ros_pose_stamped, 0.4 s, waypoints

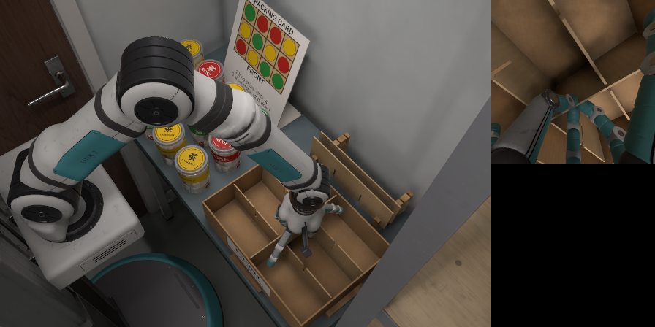R 476 -250 105, 0 8 -100, 0 100 8, 5, tips 0 -2 143, 110 -36 130, 8 12 145, -8 12 145, -111 -36 129. Base. Camera 121 -552 1155, 30 43 -85, 80 -60 -2
pose: {position: {x: 0.4765, y: -0.2503, z: 0.1050}, orientation: {x: -0.001, y: 0.999, z: 0.041, w: 0.000}}
gripper: {position: 0.0050}
thumb: {thumb_x: 0.0000, thumb_y: -0.0024, thumb_z: 0.1430}
index: {index_x: 0.1099, index_y: -0.0360, index_z: 0.1304}
middle: {middle_x: 0.0080, middle_y: 0.0122, middle_z: 0.1445}
ring: {ring_x: -0.0080, ring_y: 0.0121, ring_z: 0.1448}
little: {little_x: -0.1113, little_y: -0.0364, little_z: 0.1294}
base: {forward: 0.0000, left: 0.0000, turn_left: 0.000}

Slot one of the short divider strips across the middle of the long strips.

pose: {position: {x: 0.4765, y: -0.2503, z: 0.1046}, orientation: {x: -0.001, y: 0.999, z: 0.041, w: 0.001}}
gripper: {position: 0.0135}
thumb: {thumb_x: 0.0000, thumb_y: -0.0088, thumb_z: 0.1445}
index: {index_x: 0.1114, index_y: -0.0366, index_z: 0.1289}
middle: {middle_x: 0.0109, middle_y: 0.0154, middle_z: 0.1444}
ring: {ring_x: -0.0109, ring_y: 0.0153, ring_z: 0.1447}
little: {little_x: -0.1116, little_y: -0.0366, little_z: 0.1290}
base: {forward: -0.0001, left: 0.0001, turn_left: 0.000}
